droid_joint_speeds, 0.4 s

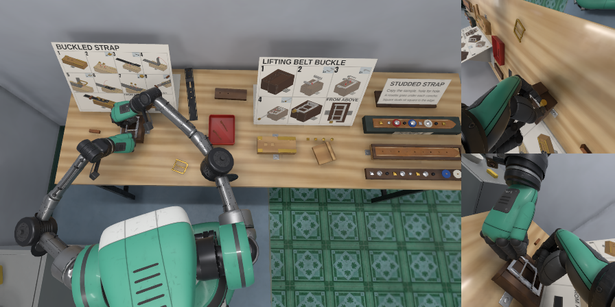R joints 95 -1 -65 43 107 -69 -56, 610 151 85, -1 25 -97, -3 97 25, 0, tips 21 44 81, 18 47 124, 6 43 74, -10 40 66, -22 38 60. L joints 73 53 -51 114 73 -74 -67, 561 159 59, 65 19 -73, 16 91 38, 4, tips 15 -34 124, 15 -61 126, 7 -44 73, -10 -40 64, -22 -39 59. Torso joints 169. Base. Camera 121 -187 1149, 28 -5 -96, -17 -99 1

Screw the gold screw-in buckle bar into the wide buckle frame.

[0.00, 0.00, 0.00, -0.01, 0.00, 0.00, 0.00, 1.00, 0.000, 0.000, 0.000, 0.000, 0.000, 0.000, 0.000, 0.000, 0.000, 0.000, 0.000, 0.000, 0.000, 0.000, 0.000, 0.00, -0.01, -0.03, 0.01, -0.05, -0.01, 0.01, 0.97, 0.000, 0.000, 0.000, 0.000, -0.003, -0.001, 0.000, 0.000, 0.002, 0.000, 0.000, 0.002, 0.000, 0.000, 0.000, 0.000, 0.000, 0.000, 0.000]
